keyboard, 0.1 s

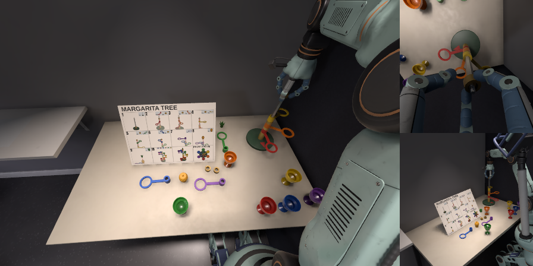R 334 344 464, 3 100 4, 63 -5 77, 32, tips 0 -27 147, 19 11 147, -20 11 146. Base. Camera 666, 0 79 62, 100 0 0

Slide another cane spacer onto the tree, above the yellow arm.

> f9 i4 l3 x4
